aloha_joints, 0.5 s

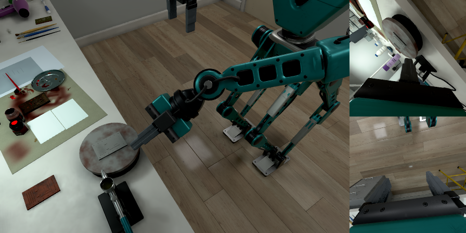R joints 96 38 -84 101 -84 98 -117, 449 -148 909, 0 0 -100, 0 100 0, 94. L joints 86 21 -104 56 52 -28 94, 755 142 832, 81 -16 -56, -21 81 -55, 0. Torso joints 79. Camera 822 443 1265, -31 -57 -76, -85 53 -4
[1.499, 0.375, -1.813, 0.974, 0.913, -0.487, 1.638, 0.00, 1.669, 0.667, -1.473, 1.758, -1.465, 1.712, -2.039, 1.00, 0.079]

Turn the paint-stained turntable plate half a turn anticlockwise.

[1.439, 0.304, -1.789, 0.833, 0.845, -0.408, 1.680, 0.00, 1.669, 0.667, -1.473, 1.757, -1.465, 1.711, -2.039, 1.00, 0.079]
